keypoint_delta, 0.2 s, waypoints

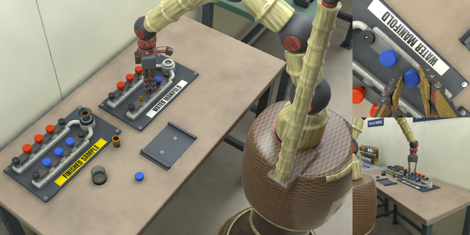R -109 1323 1315, 0 100 0, 15 0 -99, 30. Base. Camera 2297, 0 76 66, 100 0 0

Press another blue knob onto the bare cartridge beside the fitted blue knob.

R501502500498499510501499490 B500500500
